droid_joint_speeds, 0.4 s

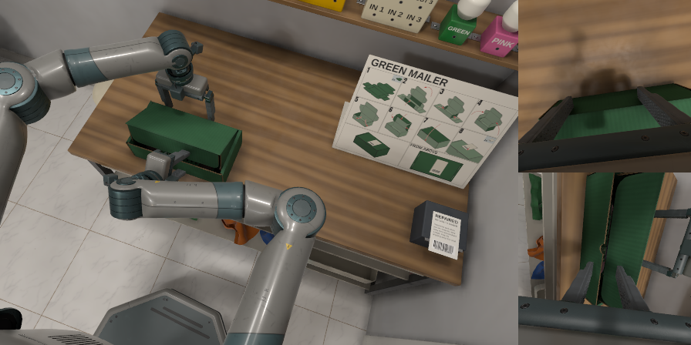R joints 87 3 -89 118 45 -105 14, 571 105 830, 69 5 -72, 72 5 69, 46. L joints 99 24 -105 67 102 -82 46, 747 183 788, 0 -1 -100, 8 -100 1, 128. Torso joints 517. Base. Camera 280 -209 1659, 39 13 -91, 41 -91 5

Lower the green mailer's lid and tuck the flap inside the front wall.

[0.13, 0.01, -0.06, -0.07, 0.41, 0.19, 0.06, 0.64, 0.08, 0.00, 0.03, -0.01, 0.04, -0.08, -0.01, 0.31, -0.003, 0.000, 0.000, 0.000]
